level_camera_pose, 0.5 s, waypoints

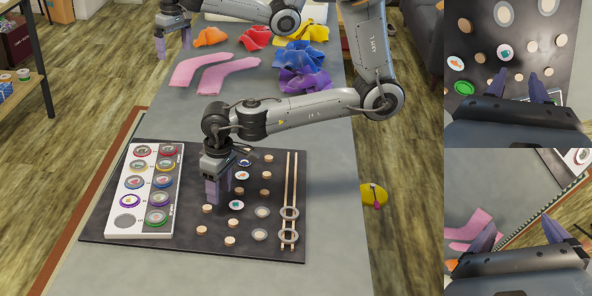R -156 622 1484, 0 100 0, -69 0 -73, 94. L -14 786 976, 0 100 0, -51 0 -86, 47. Base. Camera 859, 0 56 83, 100 1 0
R461655621500600500431500427094 L496697494500600500449500414047 B500500500

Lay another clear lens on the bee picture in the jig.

L521700491500600500431500427047
